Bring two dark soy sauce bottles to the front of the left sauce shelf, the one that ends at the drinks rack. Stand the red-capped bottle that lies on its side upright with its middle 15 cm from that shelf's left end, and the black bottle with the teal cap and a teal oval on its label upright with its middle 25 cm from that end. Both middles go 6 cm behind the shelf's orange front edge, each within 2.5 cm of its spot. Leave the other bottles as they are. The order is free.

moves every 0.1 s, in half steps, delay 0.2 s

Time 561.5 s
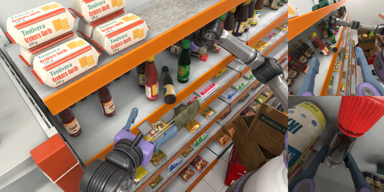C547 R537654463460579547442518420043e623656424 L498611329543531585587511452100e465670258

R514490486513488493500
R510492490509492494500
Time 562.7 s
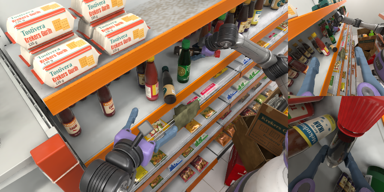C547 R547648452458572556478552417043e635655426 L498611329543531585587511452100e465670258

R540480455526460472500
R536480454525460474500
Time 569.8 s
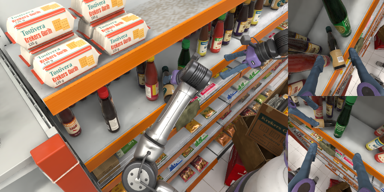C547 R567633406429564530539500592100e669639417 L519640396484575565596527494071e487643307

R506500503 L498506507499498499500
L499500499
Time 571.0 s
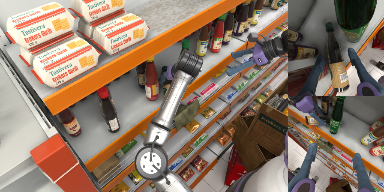C547 R573632409430564532542500591100e673641417 L515651407481583552598520505067e494644316

L494524508
L497514506
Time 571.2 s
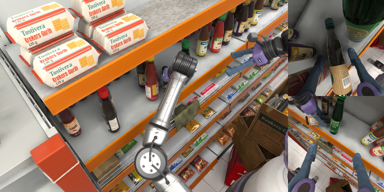C547 R573632409430564532542500591100e673641417 L513655408483585549598517505067e494646317

L499504501
hold
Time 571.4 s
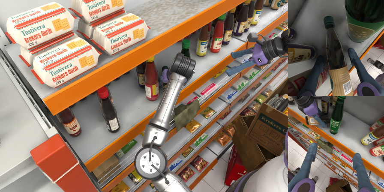C547 R573632409430564532542500591100e673641417 L513657409482585549598517505067e494648317

L500498500500500500460
L501500501500500500460
L500500500500500500460
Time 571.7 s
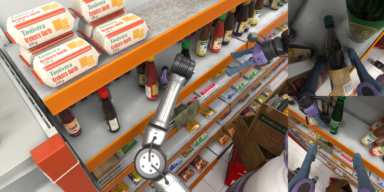C547 R573632409430564532542500591100e673641417 L512657409482585549598517505067e494648317

L500500500500500500460
L500500500500500500460
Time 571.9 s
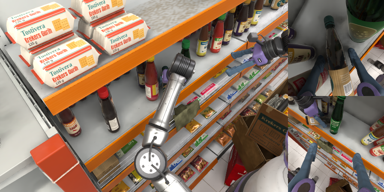C547 R573632409430564532542500591100e673641417 L512657409482585549598517505064e494648317

L500500500500500500490
L501498499500500500490
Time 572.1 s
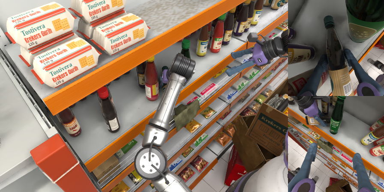C547 R573632409430564532542500591100e673641417 L512657409482585549598517505046e494648317

L501488499500500500490
L501474496
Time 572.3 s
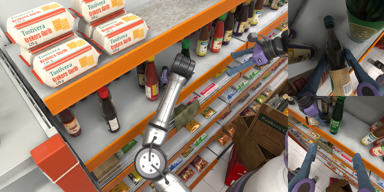C547 R573632409430564532542500591100e673641417 L512657409482585549598517505045e494648317

L506464489503500506500
L510460485507500513500
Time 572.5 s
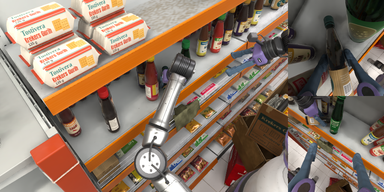C547 R573633409430564532542500591100e673641417 L512657409482585549598517505045e494647317

L510466482508500514500
L507476485505500511500
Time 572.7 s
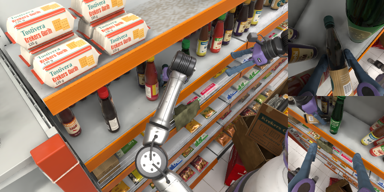C547 R573633409430564532542500591100e673641417 L513653408481585550598519505045e495645317

L503488492
L501494496500500503500
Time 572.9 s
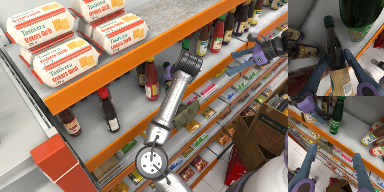C547 R573632409430564532542500591100e673641417 L514649406476582552597524506045e494643315

hold
hold
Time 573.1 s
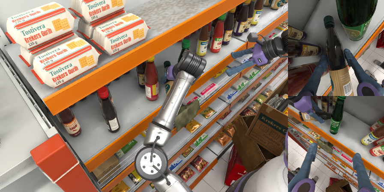C547 R573632409430564532542500591100e673641417 L514648405474581553596527506045e494642315

hold
Le501494499
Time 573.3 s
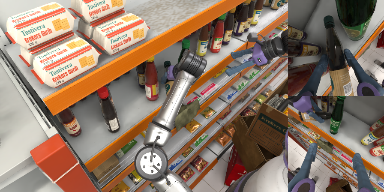C547 R573632409430564532542500591100e673641417 L514648405474581553596527506045e494642315

Le500482489
Le500472483
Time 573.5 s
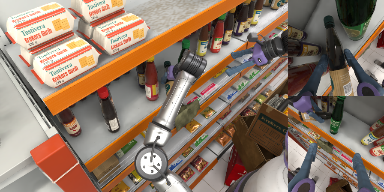C547 R573632409430564532542500591100e673641417 L514648405474581553596527506045e494642315

L503488486504502510500
L503476469510506521500
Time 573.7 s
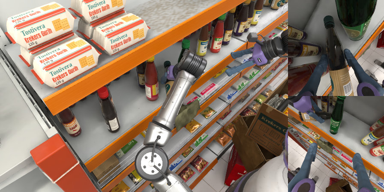C547 R573632409430564532542500591100e673641417 L514648405474581553596527506045e494641314

L501464452514510531500
L497458439516514537500
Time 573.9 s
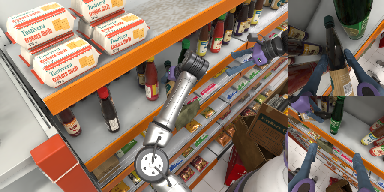C547 R573633409430564532542500591100e673641417 L515647403470578555595532506045e494638312

L491456433519524537500
L486458436521536536500
